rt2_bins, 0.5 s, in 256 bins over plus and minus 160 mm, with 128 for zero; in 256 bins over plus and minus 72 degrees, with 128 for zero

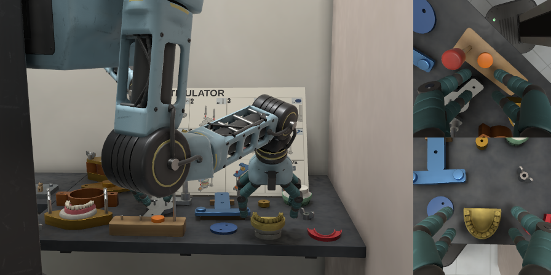R 401 -168 63, 35 28 -89, 62 -79 0, 82, tips 19 -49 131, 19 49 131, -19 50 131, -19 -50 131. L 280 45 72, 0 0 -100, -97 23 0, 31, tips 18 24 131, 19 -23 131, -19 -23 131, -19 23 131. Base. Camera -428 -743 398, 73 65 -19, 66 -75 -1

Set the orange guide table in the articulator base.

0 128 128 128 128 128 128 69 128 128 128 128 128 128 128 128 128 128 128 128 127 126 122 128 128 128 178 128 128 128 128 128 128 128 128 128 128 128 128 128 128 128
